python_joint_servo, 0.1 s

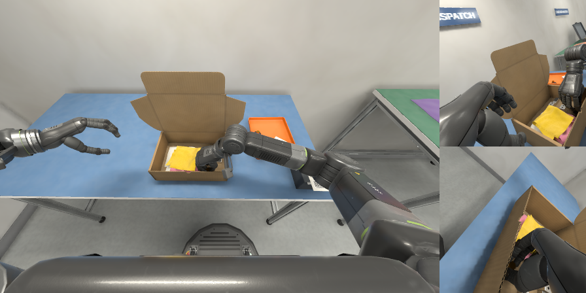R joints 56 23 -74 106 62 -65 -11, 364 49 836, 4 -5 -100, 8 100 -5, 7, tips 15 36 124, 22 57 125, 3 59 125, -13 54 122, -28 55 109. L joints 76 102 -87 113 -19 40 117, 364 342 1021, 16 -57 -81, -74 47 -48, 44, tips 15 -17 124, 21 -76 125, 4 -76 125, -13 -76 122, -28 -78 110. Torso joints 299. Base. Head 0 52. Camera 83 3 1380, 59 0 -81, 0 -100 0
right.servo_j([0.973, 0.403, -1.285, 1.856, 1.083, -1.134, -0.195])
right.gripper.move(0.007)
right.move_thumb(0.015, 0.036, 0.124)
right.move_index(0.022, 0.057, 0.125)
right.move_middle(0.003, 0.059, 0.125)
right.move_ring(-0.013, 0.054, 0.122)
right.move_little(-0.028, 0.055, 0.109)
left.servo_j([1.330, 1.788, -1.521, 1.979, -0.340, 0.691, 2.035])
left.gripper.move(0.044)
left.move_thumb(0.015, -0.017, 0.124)
left.move_index(0.021, -0.076, 0.125)
left.move_middle(0.004, -0.076, 0.125)
left.move_ring(-0.013, -0.076, 0.122)
left.move_little(-0.028, -0.078, 0.110)
torso.move(0.299)
base.move(0.000, 0.000, 0.000)
head.move(-0.001, 0.901)

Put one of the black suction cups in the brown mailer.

right.servo_j([0.969, 0.404, -1.289, 1.858, 1.069, -1.129, -0.193])
right.gripper.move(0.000)
right.move_thumb(0.017, 0.050, 0.119)
right.move_index(0.020, 0.048, 0.122)
right.move_middle(0.004, 0.054, 0.123)
right.move_ring(-0.013, 0.053, 0.122)
right.move_little(-0.028, 0.056, 0.109)
left.move_ring(-0.012, -0.077, 0.121)
